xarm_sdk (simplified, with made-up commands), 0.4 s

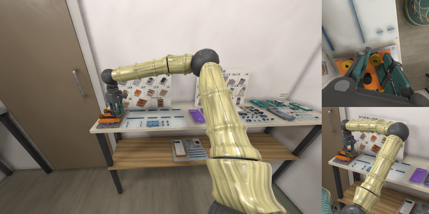R 772 -161 67, 0 0 -100, -47 88 0, 32. Base. Head -35 28. Camera 125 -52 433, 72 -50 -48, -57 -82 0
arm.set_servo_cartesian([771.7, -161.1, 67.0, -180.0, -0.2, -151.8])
arm.set_gripper_position(244)
base.move(0.0, 0.0, 0.0)
head.move(-34.6, 28.5)

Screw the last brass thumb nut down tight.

arm.set_servo_cartesian([771.6, -160.3, 67.0, -180.3, -0.2, -101.7])
base.move(0.0, 0.1, 0.0)
head.move(-34.5, 28.4)
